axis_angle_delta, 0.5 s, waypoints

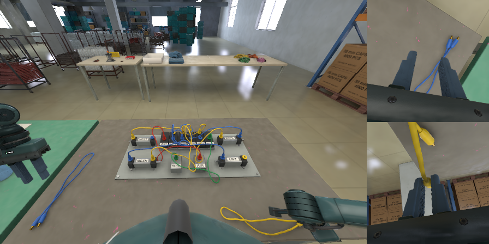R 207 -447 80, -1 -70 -71, 100 -1 -1, 11. L 324 469 198, -34 -10 -94, -28 96 0, 34. Base. Head -2 39. Camera 115 -2 585, 78 -2 -63, -3 -100 0

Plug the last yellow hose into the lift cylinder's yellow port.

right position: 5.5 3.2 9.5; rotation: 0.77 -0.07 -0.64 10.0; gripper: 0.0
head: 0.1 0.0
